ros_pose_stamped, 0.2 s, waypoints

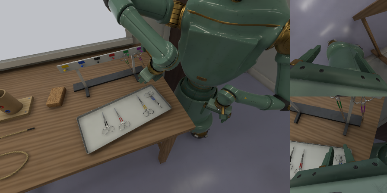R 438 -235 878, -15 -53 -83, -98 17 7, 31. L 285 139 616, 0 0 -100, 0 -100 0, 110. Camera 819 6 1299, -53 -33 -78, -51 86 -2
right_pose: {position: {x: 0.4382, y: -0.2349, z: 0.8784}, orientation: {x: 0.625, y: -0.726, z: 0.158, w: 0.241}}
right_gripper: {position: 0.0307}
left_pose: {position: {x: 0.2845, y: 0.1393, z: 0.6163}, orientation: {x: -1.000, y: 0.000, z: 0.000, w: 0.000}}
left_gripper: {position: 0.1100}

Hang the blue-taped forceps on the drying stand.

right_pose: {position: {x: 0.4505, y: -0.1960, z: 0.8581}, orientation: {x: 0.600, y: -0.782, z: 0.100, w: 0.134}}
left_pose: {position: {x: 0.2845, y: 0.1394, z: 0.6162}, orientation: {x: -1.000, y: 0.000, z: 0.000, w: 0.000}}
